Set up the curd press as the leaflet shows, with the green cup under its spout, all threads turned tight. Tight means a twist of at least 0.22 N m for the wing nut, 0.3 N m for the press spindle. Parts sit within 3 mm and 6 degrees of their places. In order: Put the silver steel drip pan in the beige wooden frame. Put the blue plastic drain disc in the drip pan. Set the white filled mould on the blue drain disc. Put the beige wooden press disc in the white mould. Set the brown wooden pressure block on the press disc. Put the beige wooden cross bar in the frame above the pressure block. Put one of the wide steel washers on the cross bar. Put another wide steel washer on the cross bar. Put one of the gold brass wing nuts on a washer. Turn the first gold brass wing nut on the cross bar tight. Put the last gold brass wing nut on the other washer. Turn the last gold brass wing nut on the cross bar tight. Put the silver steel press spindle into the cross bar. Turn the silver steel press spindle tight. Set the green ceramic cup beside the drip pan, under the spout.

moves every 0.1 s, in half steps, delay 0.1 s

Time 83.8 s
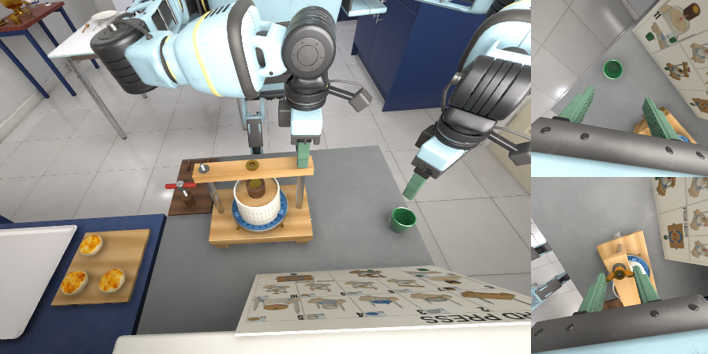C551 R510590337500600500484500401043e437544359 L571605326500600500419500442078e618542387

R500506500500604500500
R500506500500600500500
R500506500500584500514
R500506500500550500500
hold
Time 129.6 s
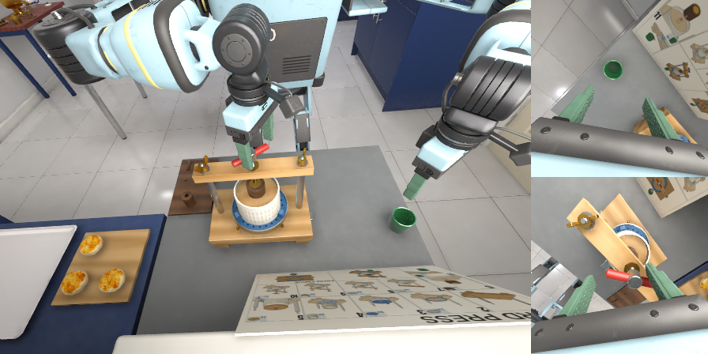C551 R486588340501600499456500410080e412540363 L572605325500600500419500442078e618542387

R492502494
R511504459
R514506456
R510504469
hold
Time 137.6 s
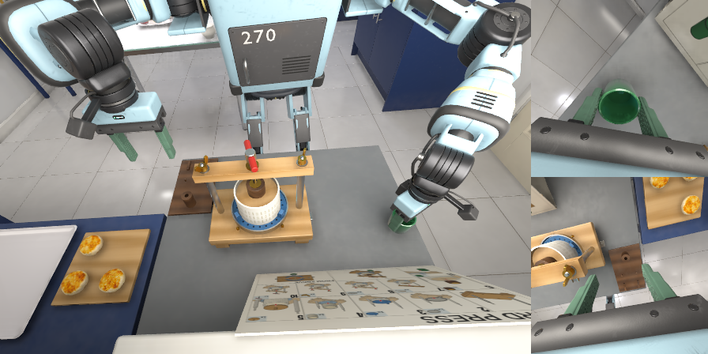C551 R434584337499600499400499497070e375539387 L577647327500600500414500448055e614561387

L489458508500502500500
L470454526500506500500
L447466548501512498500
L426480567501516498500
L412492578500520500500
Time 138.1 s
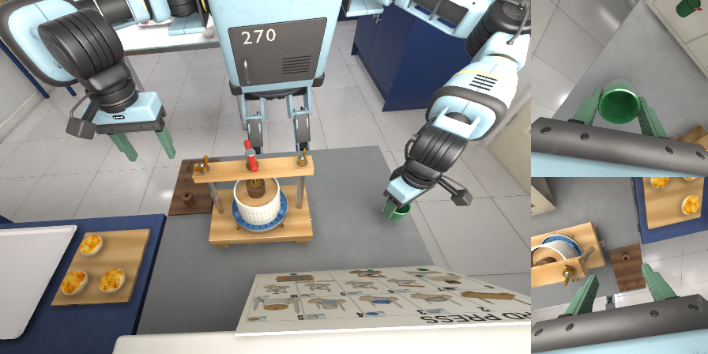C551 R434584337499600499400499497070e375539387 L572639331500600499413499451055e617557388

L406498582500520500500
L404500581500520500500
L402502577502520501500e460510472
L397504573502520501500e445512466
L393504562500518500500
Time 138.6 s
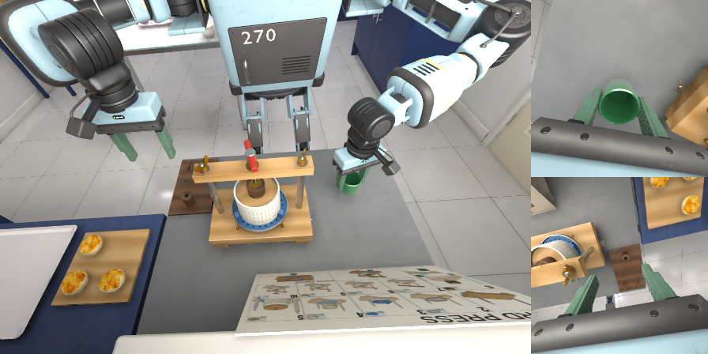C551 R434584337499600499400499497070e375539387 L544638355500600499405500470055e611559385

L388506555500518500500
L384510549500518500500
L382512544500516500500
L383516538500514500500
L386516535499514502500
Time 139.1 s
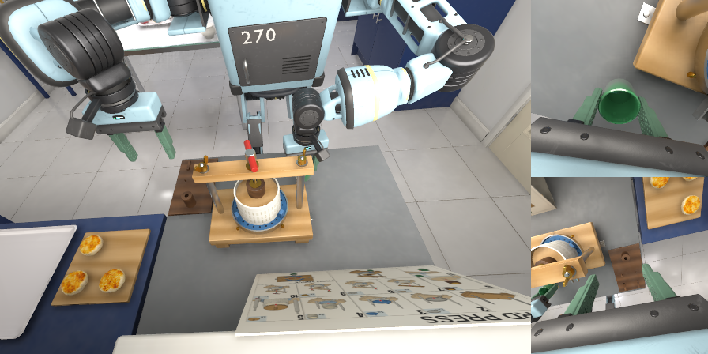C551 R434584337499600500400499497070e375539387 L513640370501600499401500486055e587566375

L405516528499510502500
L425514518499508502500
L442512510502506501500
L456510504500504500500
L465508495499504502500
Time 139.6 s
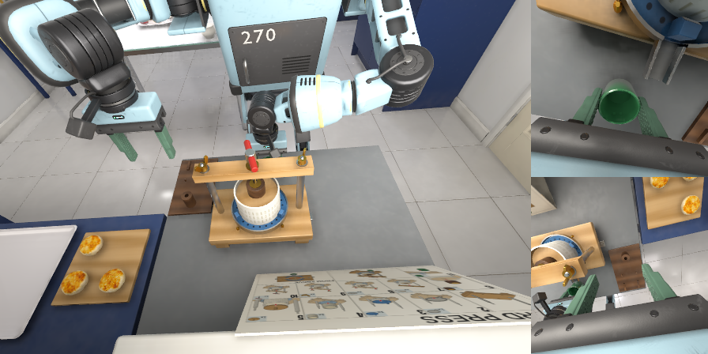C551 R434584337499600499400499497070e375539387 L489644376500600500400500495055e564571373

L474506485
L486504473500502500500
L495502464
L498500462
L501500465
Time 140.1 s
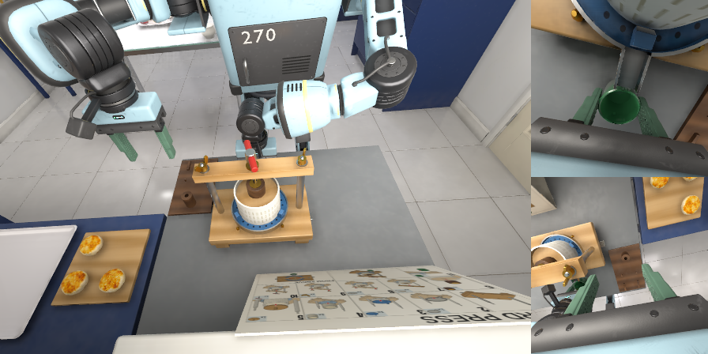C551 R434584337499600499400499497070e375539387 L483646371500600499400500498055e558572373

L501500478
hold
hold
hold
L501500494
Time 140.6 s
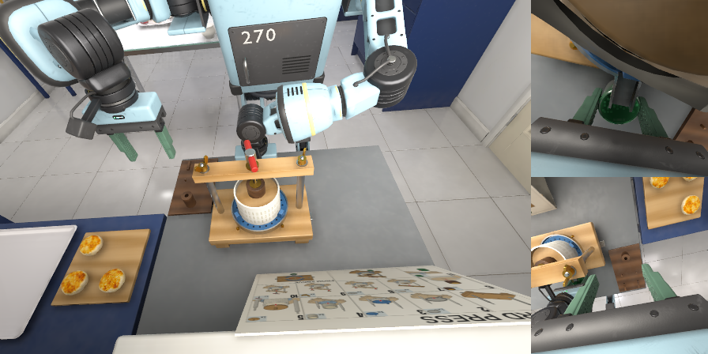C551 R434584337499600499400499497070e375539387 L483646366500600499400500498055e557571373

L502500490
L502504492
L500506496
L500506500
L499502502
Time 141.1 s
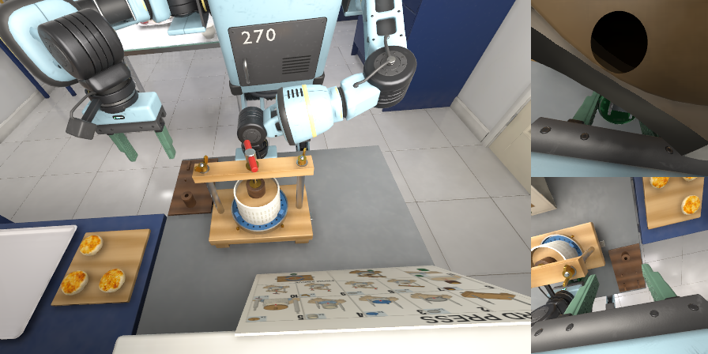C551 R434584337499600499400499497070e375539387 L483647364500600499400500498055e557571373

hold
hold
L500500500500500500520
hold
hold
hold
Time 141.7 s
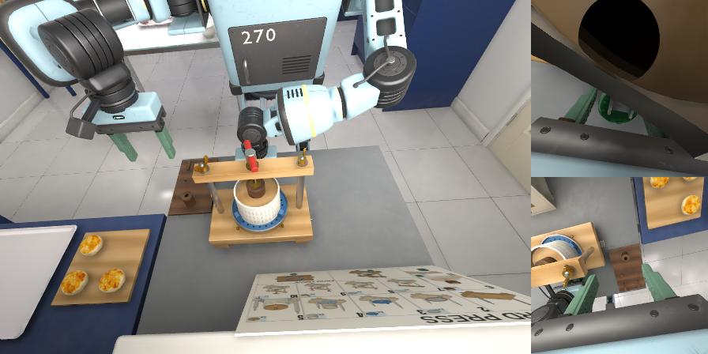C551 R434584337499600499400499497070e375539387 L483647364500600499400500498075e557571373

hold
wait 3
L500480500
L501456503
L507440508500502500500
L514434518500502500515
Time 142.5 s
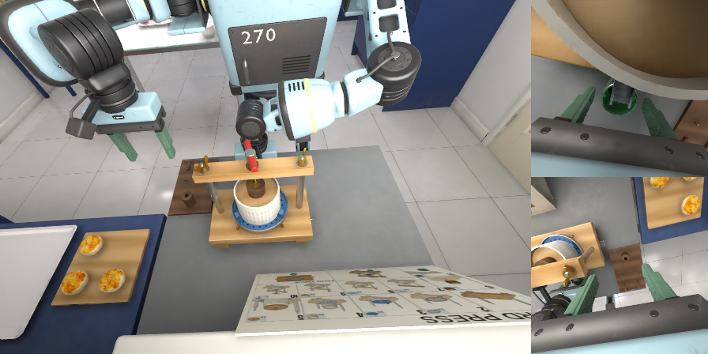C551 R434584337499600499400499497070e375539387 L484641365500600499400500498075e558569372

L537434529
L562440538501498498500
L574440544
L575440547
L562454538
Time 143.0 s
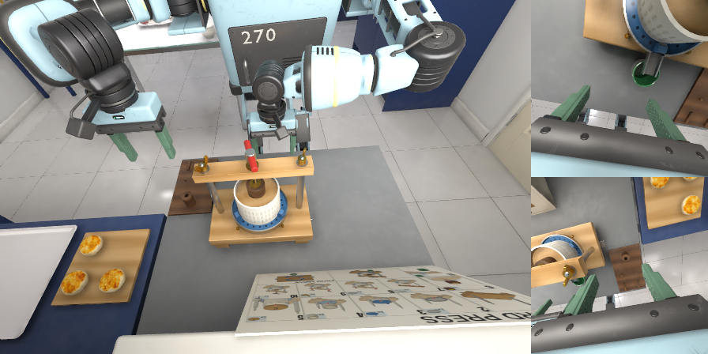C551 R434584337499600499400499497070e375539387 L497623374500600499400500498090e572560370

L543470527503500499500
L523484513
hold
hold
hold
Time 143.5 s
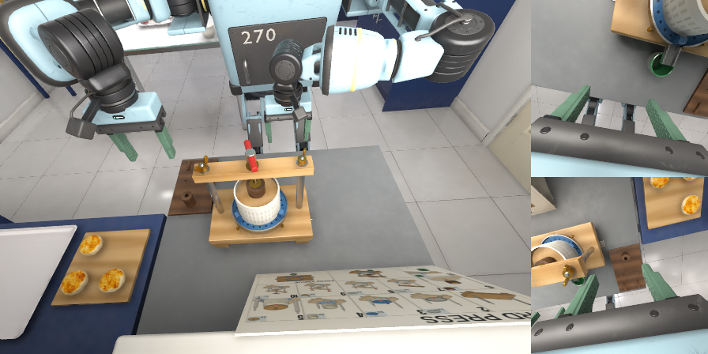C551 R434584337499600499400499497070e375539387 L505617379500600500400500498090e582556370

hold
hold
hold
hold
hold
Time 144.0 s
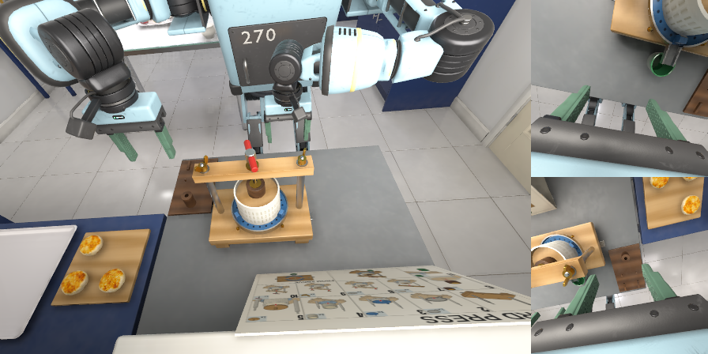C551 R434584337499600499400499497070e375539387 L505617379500600500400500498090e581556370

hold
hold
hold
hold
hold
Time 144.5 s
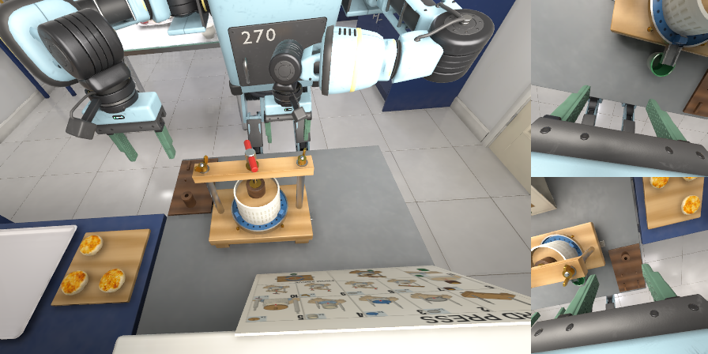C551 R434584337499600499400499497070e375539387 L505617379500600500400500498090e581556370

done
